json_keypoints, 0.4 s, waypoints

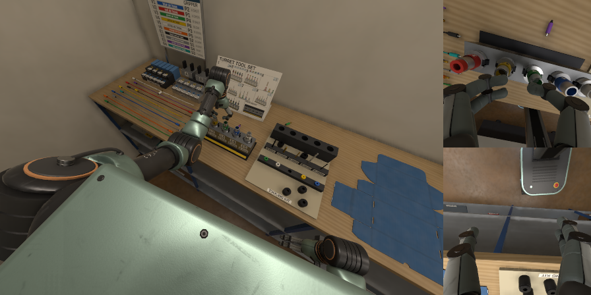R 227 -253 48, 1 -1 -100, 1 100 -1, 126, tips 0 -75 146, 12 74 147, -12 74 147. L 624 276 168, 3 3 -100, 7 -100 -3, 28, tips 0 24 130, 12 -22 131, -12 -22 131. Base. Head 24 57. Camera 119 38 737, 50 22 -84, 41 -91 0
{"right": {"points": [226.6, -252.6, 168.2, 227.0, -326.2, 48.6, 227.9, -180.1, 47.8], "thumb": [0.0, -74.9, 145.6], "index": [11.5, 73.8, 146.7], "middle": [-11.5, 73.8, 146.7]}, "left": {"points": [620.2, 272.1, 287.7, 626.0, 251.9, 167.2, 622.5, 300.0, 168.6], "thumb": [0.0, 23.7, 129.7], "index": [11.5, -21.6, 130.5], "middle": [-11.5, -21.7, 130.9]}, "base": [0.0, 0.0, 0.000], "head": [0.425, 0.989]}

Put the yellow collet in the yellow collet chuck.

{"right": {"points": [225.4, -259.0, 166.8, 226.1, -332.0, 46.8, 226.8, -185.9, 46.8], "index": [11.5, 73.6, 146.8], "middle": [-11.5, 73.6, 146.8]}, "left": {"points": [619.2, 264.5, 290.1, 625.0, 245.2, 169.4, 621.6, 293.2, 171.1], "thumb": [0.0, 23.4, 129.7], "index": [11.5, -21.3, 130.4], "middle": [-11.5, -21.6, 131.0]}, "base": [-17.3, -59.5, -0.191], "head": [0.423, 0.989]}
